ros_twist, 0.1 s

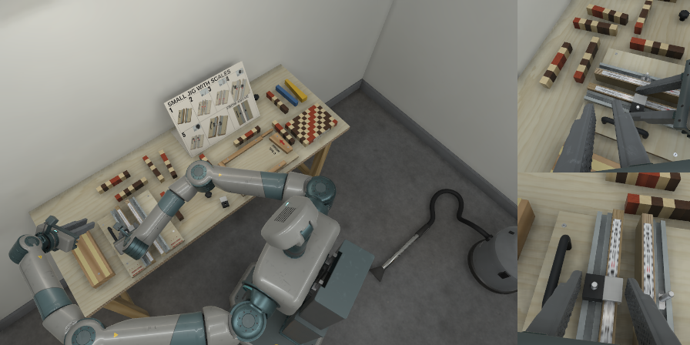R 693 180 52, 61 -21 -77, -34 -94 -1, 56. L 757 259 222, 9 -64 -76, -99 -14 0, 22. Base. Camera 10 328 1472, 23 -42 -88, -85 -52 2

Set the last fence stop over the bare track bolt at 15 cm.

right_twist: {linear: {x: -0.019, y: 0.007, z: 0.078}, angular: {x: 0.00, y: 0.00, z: 0.00}}
right_gripper: {position: 0.061}
left_twist: {linear: {x: 0.000, y: 0.000, z: 0.000}, angular: {x: 0.00, y: 0.00, z: 0.00}}
left_gripper: {position: 0.022}
cmd_vel: {linear: {x: 0.000, y: 0.000}, angular: {z: 0.00}}
